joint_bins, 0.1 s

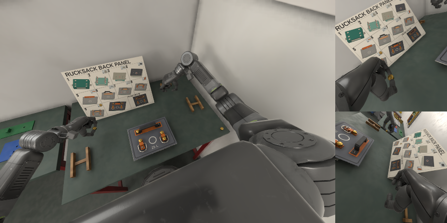R joints 45 33 -27 75 76 -88 -58, 522 -235 958, -1 0 -100, 26 97 0, 15, tips 17 26 106, 17 68 108, 6 43 74, -10 40 66, -22 39 60. L joints 18 51 -28 108 58 -50 12, 456 225 916, 3 -26 -96, -92 37 -13, 5, tips 18 -32 106, 18 -60 108, 7 -44 66, -10 -42 60, -22 -41 54. Torso joints 384. Base. Head -23 55. Camera 59 -28 1465, 53 -22 -82, -39 -92 0

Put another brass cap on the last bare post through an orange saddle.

128 128 128 128 128 128 128 39 128 128 128 128 128 128 128 128 128 128 128 128 128 128 128 132 125 120 134 131 121 120 5 128 128 128 128 128 128 128 128 128 128 128 128 128 128 128 128 128 128 128 128 128
